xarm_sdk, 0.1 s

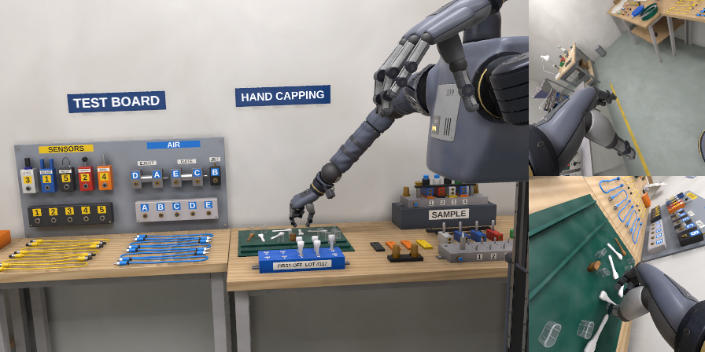R 364 -673 44, 0 -31 -95, 100 0 0, 17, tips 15 24 125, 15 69 126, 7 43 74, -10 40 66, -21 39 60. L 291 365 485, 0 0 -100, -100 0 0, 96, tips 15 12 123, 21 -106 124, 4 -106 125, -13 -107 122, -28 -104 102. Base. Camera 519 995 505, -2 -99 -17, -100 2 -4
right.set_servo_cartesian([363.7, -673.3, 43.7, -180.0, 18.2, 90.0])
right.set_gripper_position(149)
right.move_thumb(15.1, 24.3, 124.9)
right.move_index(15.4, 69.4, 125.5)
right.move_middle(6.6, 42.9, 73.7)
right.move_ring(-9.9, 40.0, 65.8)
right.move_little(-21.4, 39.0, 59.7)
left.set_servo_cartesian([291.2, 365.4, 485.2, -180.0, 0.0, -90.0])
left.set_gripper_position(850)
left.move_thumb(15.0, 12.0, 123.1)
left.move_index(21.1, -105.7, 124.2)
left.move_middle(4.0, -106.2, 125.3)
left.move_ring(-12.6, -106.9, 121.5)
left.move_little(-28.2, -104.4, 102.2)
base.move(0.0, 0.0, 0.0)

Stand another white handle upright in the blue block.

right.set_servo_cartesian([363.8, -673.2, 39.4, -179.9, 18.2, 90.0])
right.move_thumb(14.8, 23.6, 124.9)
right.move_index(15.7, 68.9, 125.5)
right.move_middle(6.6, 43.0, 73.9)
right.move_ring(-10.0, 39.9, 65.7)
right.move_little(-21.1, 39.0, 59.8)
left.set_servo_cartesian([291.4, 365.3, 485.1, -180.0, 0.0, -90.0])
